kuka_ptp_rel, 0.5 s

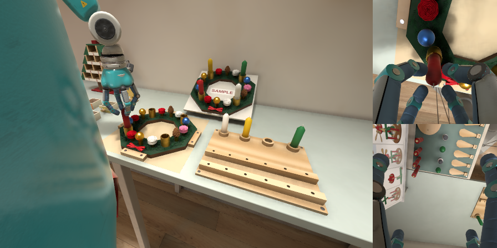R joints 101 56 -72 75 -74 104 133, 520 -255 407, 0 0 -100, 0 100 0, 126, tips 0 -73 123, 72 0 123, 0 72 123, -72 0 123. L joints -2 120 -48 122 -83 34 19, 209 552 101, 0 0 -100, 100 8 0, 29, tips 0 21 123, 21 0 123, 0 -21 123, -21 0 124. Torso joints 555. Base. Head 57 31. Camera 126 75 314, 47 72 -51, 83 -55 0

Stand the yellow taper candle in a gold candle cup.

R: PTP_REL {A1 0.04, A2 -0.10, A3 -0.01, A4 -0.07, A5 -0.01, A6 0.03, A7 0.03}
L: PTP_REL {A1 7.25, A2 -11.50, A3 17.94, A4 -0.18, A5 -3.48, A6 25.63, A7 9.76}
L: GRIP(30.7)
